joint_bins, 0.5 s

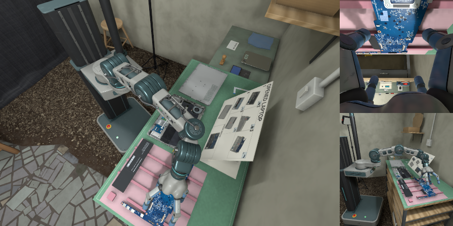R joints -1 0 67 42 54 43 -19, 787 -193 83, 19 -58 -79, 85 -30 43, 138, tips 0 -78 157, 78 0 158, 0 78 157, -78 0 157. Torso joints 583. Base. Camera 807 -197 797, -37 36 -85, 68 74 2

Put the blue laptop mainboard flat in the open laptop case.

129 128 132 126 126 127 130 219 128 128 128 128 128 128 128 128 128 128 128 128 128 128 128 128
